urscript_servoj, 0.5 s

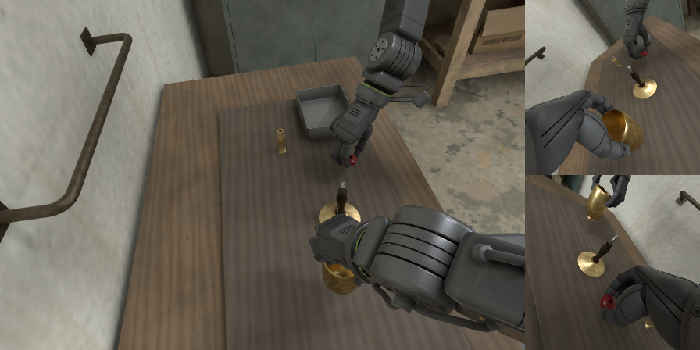R joints 99 33 -124 106 -128 32 -121, 518 -59 812, 0 0 -100, 77 63 0, 20, tips 12 23 104, 20 56 105, 5 56 105, -9 36 47, -18 35 43. L joints 96 52 -110 90 113 -41 -32, 566 201 871, 0 -1 -100, -53 85 -1, 48, tips 12 -7 104, 20 -68 105, 5 -68 105, -8 -36 47, -19 -35 43. Torso joints 651. Camera 625 433 1316, 11 -66 -74, -99 -5 -10
servoj([1.7279, 0.5789, -2.1724, 1.8569, -2.2288, 0.5646, -2.1172]) # right
rq_move(191) # right
set_thumb([0.012, 0.023, 0.104]) # right
set_index([0.020, 0.056, 0.105]) # right
set_middle([0.005, 0.056, 0.105]) # right
set_ring([-0.009, 0.036, 0.047]) # right
set_little([-0.018, 0.035, 0.043]) # right
servoj([1.6793, 0.9130, -1.9230, 1.5755, 1.9798, -0.7152, -0.5614]) # left
rq_move(102) # left
set_thumb([0.012, -0.007, 0.104]) # left
set_index([0.020, -0.068, 0.105]) # left
set_middle([0.005, -0.068, 0.105]) # left
set_ring([-0.008, -0.036, 0.047]) # left
set_little([-0.019, -0.035, 0.043]) # left
set_torso([0.651])

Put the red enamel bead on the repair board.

servoj([1.6000, 0.5631, -2.1576, 1.7885, -2.3550, 0.5438, -2.0734]) # right
rq_move(237) # right
set_thumb([0.012, 0.026, 0.104]) # right
set_index([0.020, 0.054, 0.105]) # right
set_middle([0.005, 0.054, 0.105]) # right
set_ring([-0.009, 0.035, 0.047]) # right
servoj([1.6813, 0.9143, -1.9225, 1.5769, 1.9795, -0.7170, -0.5606]) # left
rq_move(149) # left
set_thumb([0.014, -0.036, 0.099]) # left
set_index([0.018, -0.054, 0.103]) # left
set_middle([0.005, -0.055, 0.101]) # left
set_ring([-0.009, -0.036, 0.047]) # left
